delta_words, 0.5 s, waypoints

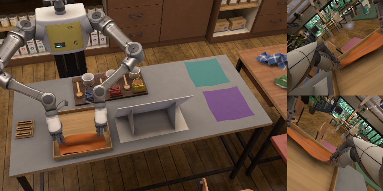R -404 1334 869, 6 98 -20, 30 -21 -93, 0, tips 17 42 135, 27 55 136, 7 55 136, -11 47 60. L -197 1332 918, 3 98 -21, -17 21 96, 0, tips 17 -41 136, 26 -54 136, 8 -56 136, -11 -46 60. Base. Camera 2231, 3 74 67, 100 -3 0

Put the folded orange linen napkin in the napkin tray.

R left 6 down 24 away 26 tipaway 0t502521492i497489496m499491495r500500500 L left 6 down 25 away 27 tipaway 0t503476491i497509496m499509495r500500500 B500500500
